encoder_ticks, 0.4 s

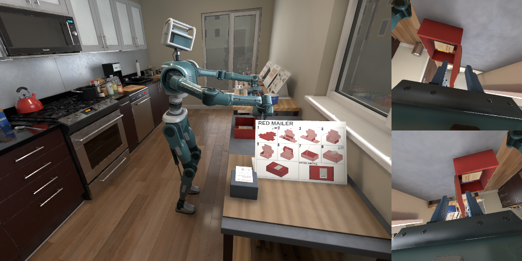R joints 75 37 -79 49 124 -76 -87, 602 -215 202, 2 70 -72, -100 2 -2, 40. L joints 76 32 -82 42 126 -79 -89, 606 198 199, -3 -70 -72, 100 -3 -1, 40. Torso joints 482. Base. Camera 415 -1383 648, -19 89 -42, 98 18 -6
2896,2467,1148,2602,3462,1187,1061,40,2915,2410,1116,2527,3485,1150,1032,40,482,0,0,2048

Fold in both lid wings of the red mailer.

2896,2469,1147,2608,3459,1192,1067,40,2912,2409,1117,2532,3483,1158,1036,40,482,0,0,2048
